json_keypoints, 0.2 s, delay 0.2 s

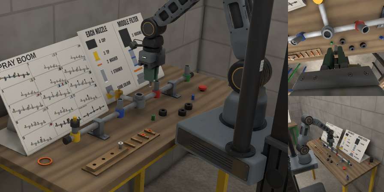R 415 99 150, -1 0 -100, 22 -97 0, 14. Base. Camera -771 1222 798, 67 -62 -41, -66 -75 5
{"arm": {"points": [415.6, 99.1, 270.4, 411.0, 115.5, 150.4, 418.6, 82.5, 150.4]}, "base": [0.0, 0.0, 0.000]}

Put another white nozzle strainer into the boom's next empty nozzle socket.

{"arm": {"points": [457.5, 26.0, 274.6, 453.3, 40.4, 154.6, 460.0, 11.2, 154.6]}}
